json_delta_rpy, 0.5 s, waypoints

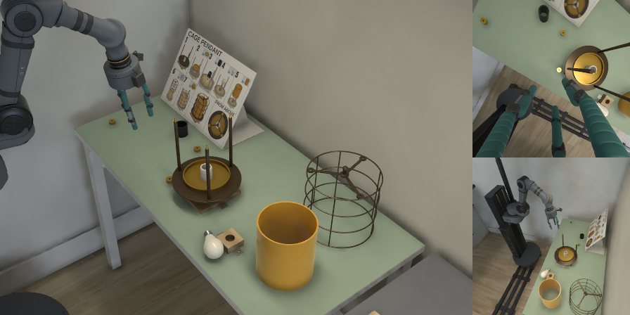R 557 -102 277, 15 -1 -99, 95 -26 15, 64. Base. Camera -101 -1484 1333, 46 62 -63, 80 -60 -1

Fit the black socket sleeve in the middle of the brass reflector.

{"arm": {"position": {"x": 114.0, "y": 140.8, "z": -28.0}, "rotation": {"roll": 0.7, "pitch": -4.7, "yaw": -0.8}}}
